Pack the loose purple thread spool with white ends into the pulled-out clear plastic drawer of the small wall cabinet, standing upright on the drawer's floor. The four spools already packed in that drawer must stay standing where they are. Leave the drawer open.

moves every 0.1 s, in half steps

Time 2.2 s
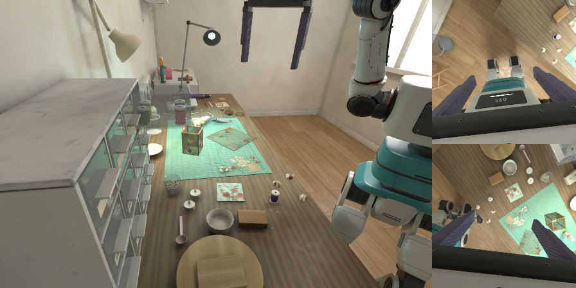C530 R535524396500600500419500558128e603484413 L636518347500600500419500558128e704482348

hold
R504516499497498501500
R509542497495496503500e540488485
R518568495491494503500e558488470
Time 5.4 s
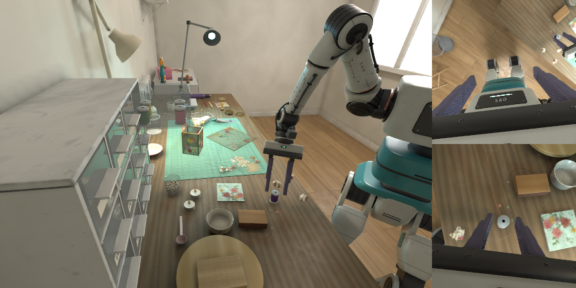C530 R557630390487587452404500527050e583501401 L636518347500600500419500558128e704482348

R500514500
R500506500
R500502500
hold
R500500500500500500460
R500500500500500500460
R500500500500500500460
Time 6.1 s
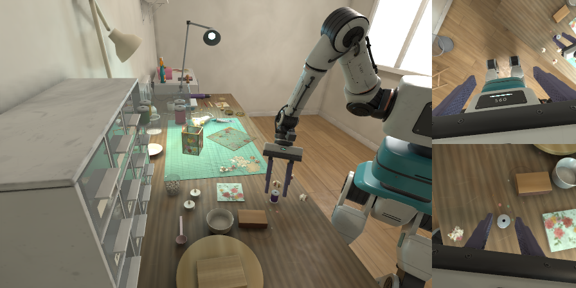C530 R557631390487587452404500527050e581502401 L636518347500600500419500558128e704482348

hold
hold
R500500500500500500467
hold
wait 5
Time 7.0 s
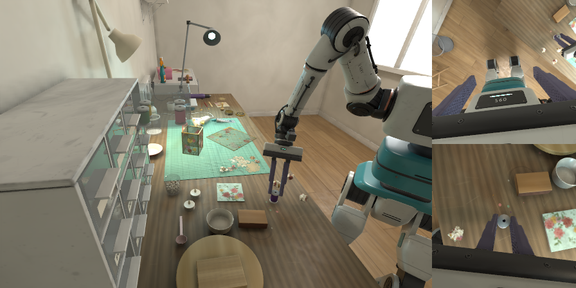C530 R557631390487587452404500527026e581502401 L636518347500600500419500558128e704482348

R500496500 L500496500
R500488500e498486506 L500488500e500488500
R500474500e496472507 L500476500e500472500
R500462500e499462504 L500462500e500462500
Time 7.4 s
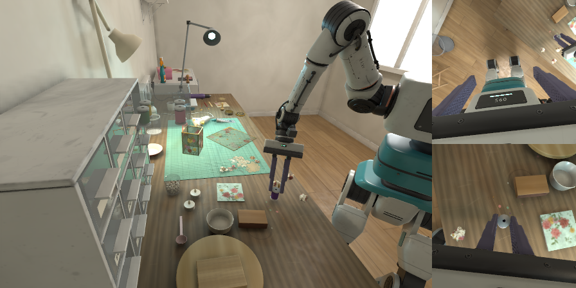C530 R557628390487587452404500527026e581499402 L636515347500600500419500558128e704479348

R500454500e506454500 L500452500e496460501
R500450500e508452500 L500450500e496462501
R502454501e506454500 L500454500e496462499
R502458501e502460501 L500458500e498462499
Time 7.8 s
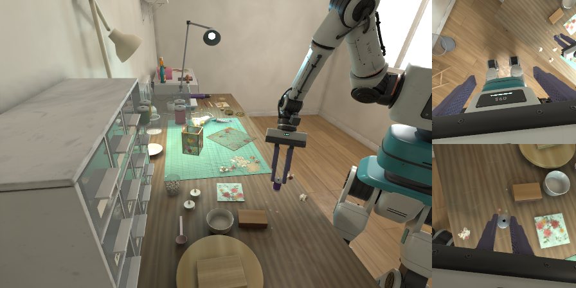C530 R557616390487587452404500527026e582488402 L636503347500600500419500558128e703471348

R500464500e496464499 L500464500e502460501
R500462500e498462499 L500462500e502460501
R500460500e499460502 L500460500e500460500
R500462500e498462499 L500462500e500460500
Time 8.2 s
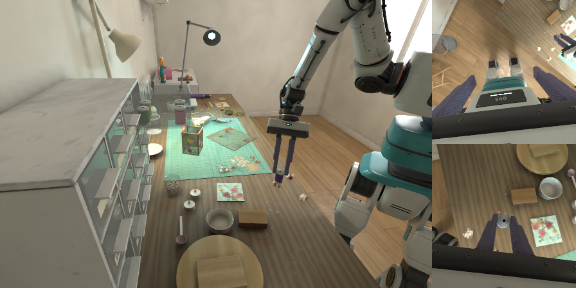C530 R557607390487587452404500527026e582480402 L636494347500600500419500558128e703462348

R500462500e498462499 L500462500e500460500
R500460500e500460500 L500460500e500460500
R500460500e500460500 L500462500e500460500
R500466500e496464501 L500466500e503460499
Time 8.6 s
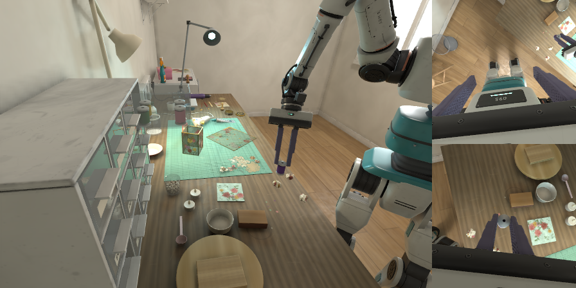C530 R557599390487587452404500527026e582471401 L636487347500600500419500558128e703453348

R500476500e487474500 L500474500e509458499
R500488500e490486499 L500486500e506474500
hold
hold
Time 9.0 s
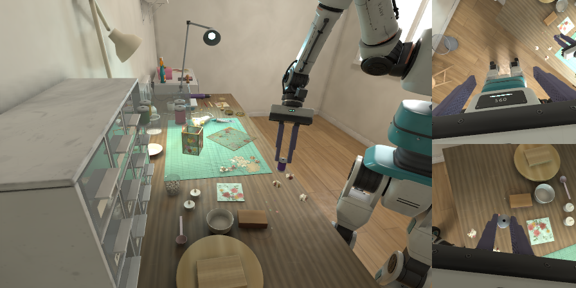C530 R557596390487587452404500527026e580467401 L636483347500600500419500558128e704447348

hold
L500500500
hold
R490482499500506500500
R476456497500514500500
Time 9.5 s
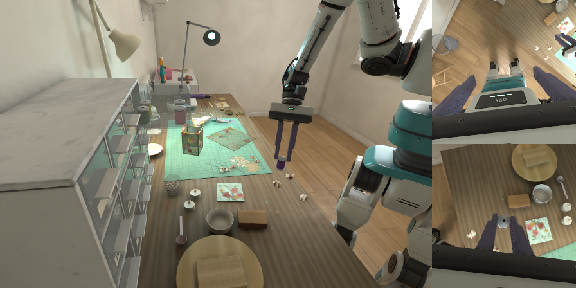C530 R556595390486587452404500528026e582466401 L636483347500600500419500558128e704447348

R464432493500522500500
R457414491499528502500
R452406493499532502500e594460468
R450404491498532499500e596486434
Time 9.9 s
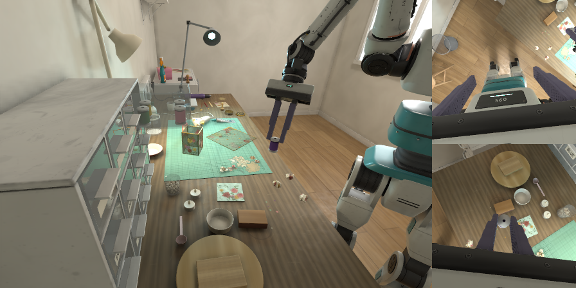C530 R547577389476586456412499548026e599456398 L636483347500600500419500558128e704447348

R449404488498532499500e588500433
R450406486500532500500e574500456
R447408488500532500500e561500471
R447408488498532499500e547500483
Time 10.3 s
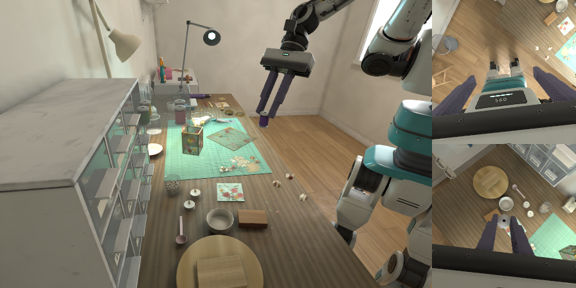C530 R534553386465587464428499570026e616456387 L636483347500600500419500558128e704447348

R443410487497532501500e533506483
R439412487499534502500e518514474
R435416486500534500500
R431420485498532499500
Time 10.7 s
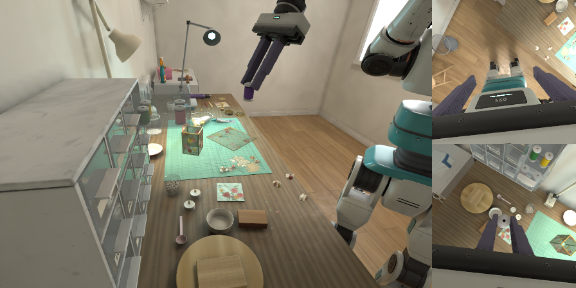C530 R520533383457586474448499585026e621459381 L636483347500600500419500558128e704447348

R425428485497532501500
R419434485499532502500
R411442483499532502500
R405452481497532503500
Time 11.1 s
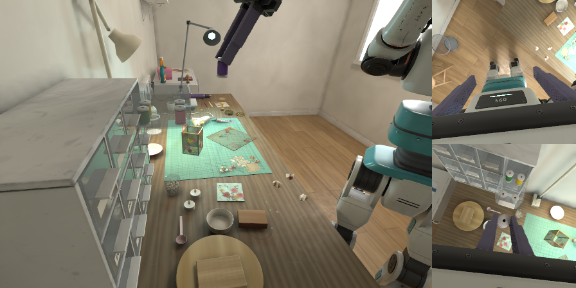C530 R502519379452586486471499596026e610465377 L636483347500600500419500558128e704447348

R401464482497528503500
R397476481499520502500
R401488482499510502500
R413498483
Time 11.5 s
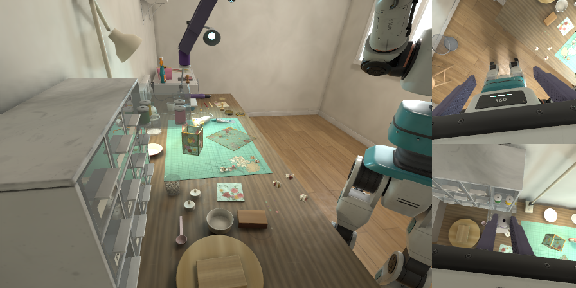C530 R480515376451587493484499599026e589474381 L636483346500600500419500558128e704447348

R437502487497500503500
R462500494e459530519
R473498498497500503500e466544502
R483502495e468550496
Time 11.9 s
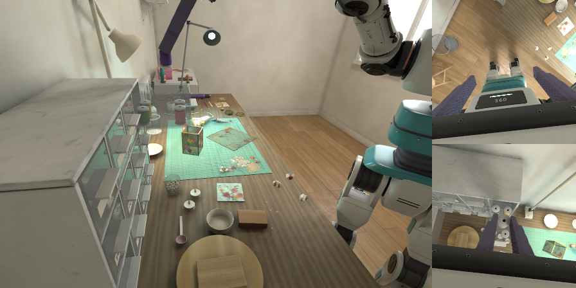C530 R472515375449586492484500599026e577483387 L636483347500600500419500558128e704447348

R492506491500498500500e482530497
Re496508499
hold
hold
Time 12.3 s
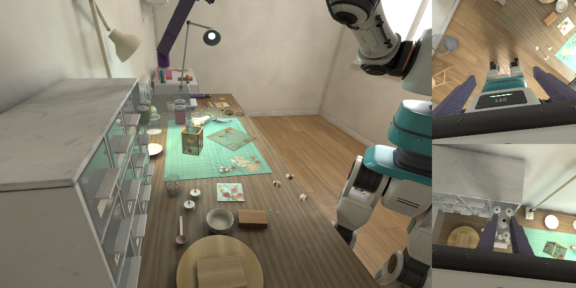C530 R471516374449586492484500599026e574487386 L636483347500600500419500558128e704447348

R494518500
R486540498
R485554495
R489558496
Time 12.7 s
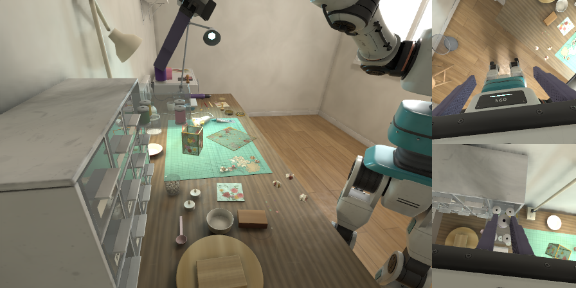C530 R469525373450586492483500599026e574490384 L636483347500600500419500558128e704447348

R492560498501500498500
R494560498
R496562501
R498560499
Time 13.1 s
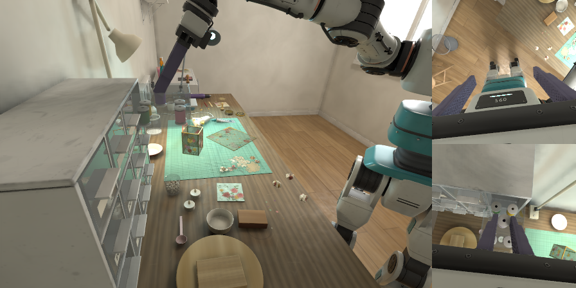C530 R467537373450586492484500599026e574497380 L636483347500600500419500558128e704447348

R501550498
R502538501
R502526501
R500516500501500498500
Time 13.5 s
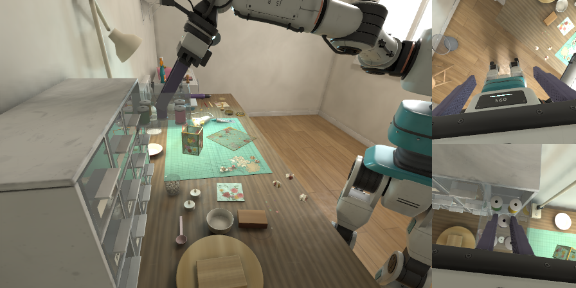C530 R468547373450586492483500599026e575501377 L636483347500600500419500558128e704447348

R500508500
hold
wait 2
R500502500500500500510
R500502500500500500508
